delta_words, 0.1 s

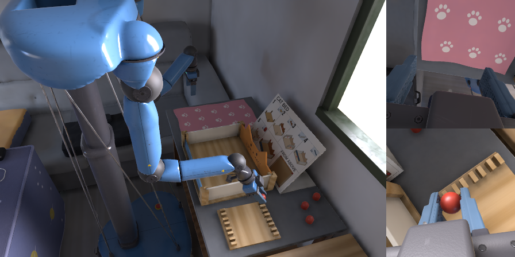R 288 972 656, 56 82 -13, -22 0 -97, 29. L -13 880 1333, 0 100 0, 25 0 -97, 94. Base. Camera 1082, 0 67 75, 100 0 0

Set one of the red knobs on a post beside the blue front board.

R left 51 up 10 away 8 cw 3 close 29 L right 0 B500500500
